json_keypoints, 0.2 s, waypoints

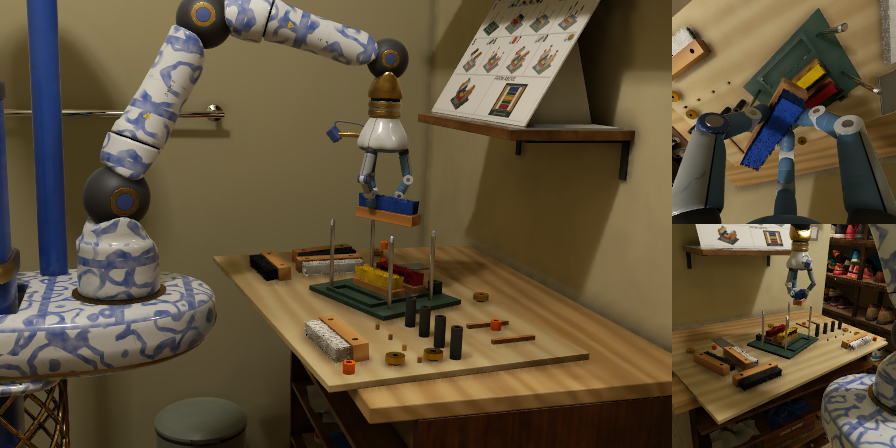R 523 -33 210, -2 -2 -100, 78 63 -3, 26, tips 0 -25 147, 16 12 144, -13 12 145. Base. Camera 73 -1382 445, 26 95 -20, 97 -26 3
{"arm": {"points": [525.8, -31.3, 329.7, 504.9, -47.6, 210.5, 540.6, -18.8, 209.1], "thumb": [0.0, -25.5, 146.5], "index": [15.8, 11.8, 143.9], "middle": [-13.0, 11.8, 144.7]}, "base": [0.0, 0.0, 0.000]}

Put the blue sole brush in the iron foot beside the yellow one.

{"arm": {"points": [501.3, -3.8, 303.1, 481.6, -12.1, 184.0, 510.0, 1.2, 182.5], "thumb": [0.0, -14.6, 142.7], "index": [12.2, 6.9, 141.8], "middle": [-9.0, 3.8, 141.7]}, "base": [0.1, -0.1, -0.001]}
